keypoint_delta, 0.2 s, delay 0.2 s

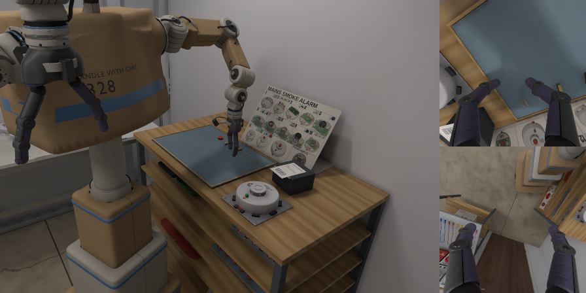R -241 243 490, 0 100 0, 55 0 83, 126, tips 0 -74 146, 0 74 147. L 80 617 1198, 1 100 0, -21 0 98, 45, tips 0 31 146, 0 -30 146. Base. Camera 707, 2 45 89, 100 -5 0

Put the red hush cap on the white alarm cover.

R500500500i500500500 L482508615499500504501500496t500501500i500500500
